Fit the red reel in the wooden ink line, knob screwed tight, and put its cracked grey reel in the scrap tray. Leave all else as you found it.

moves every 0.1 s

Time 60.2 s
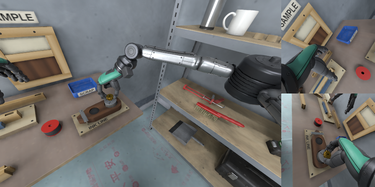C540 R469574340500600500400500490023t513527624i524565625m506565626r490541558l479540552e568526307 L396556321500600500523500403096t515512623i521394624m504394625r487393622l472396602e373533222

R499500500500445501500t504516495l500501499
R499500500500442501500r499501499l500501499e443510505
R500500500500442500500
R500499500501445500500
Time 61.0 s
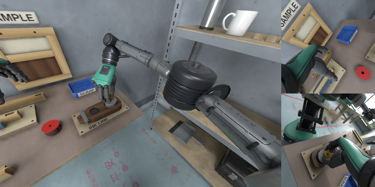C540 R469574340499600499473499404023t516527624i524565625m506564625r490543556l478542551e527531304 L396556321500600500523500403096t515512623i521394624m504394625r487393622l472396602e373533222

R501500501501499499500t501515496i498492498m500494497
Rt500512497i499494498m500495498
hold
R500499500
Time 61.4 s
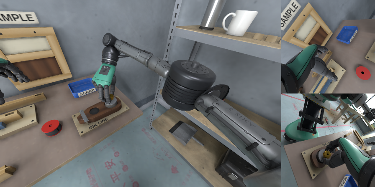C540 R469575340500600500474500403023t515527624i524566625m506564625r490543556l478542551e526531304 L396556321500600500523500403096t515512623i521394624m504394625r487393622l472396602e373533222

hold
hold
hold
R500498500
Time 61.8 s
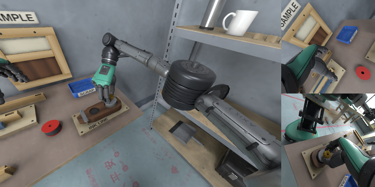C540 R469574340500600500474500403023t515527624i524566625m506564625r490543556l478542551e526531304 L396556321500600500523500403096t515512623i521394624m504394625r487393622l472396602e373533222

R501496500
R500495500
R500495500
hold
